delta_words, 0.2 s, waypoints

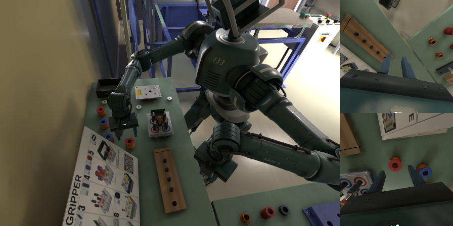R -162 646 454, 1 100 0, -96 1 -28, 62. L 148 547 237, 0 100 0, 73 0 -68, 29. Base. Camera 728, 3 73 68, 100 -4 0

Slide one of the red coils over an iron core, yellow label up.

R down 4 tipaway 0 L right 0 B500500500
